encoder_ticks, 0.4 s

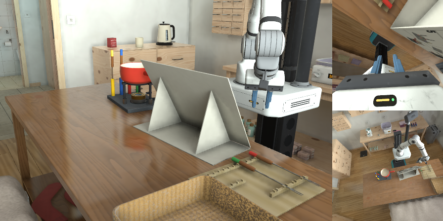R joints -45 30 113 1 63 1, 332 277 160, -32 -29 -90, 68 -73 -1, 30. Torso joints 513. Base. Camera 1126 914 449, -53 -79 -31, -83 55 1
1537,2384,3336,2063,2764,2059,30,513,0,0,2048

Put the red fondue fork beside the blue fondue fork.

1464,2474,3257,1971,2612,1844,30,513,0,0,2048
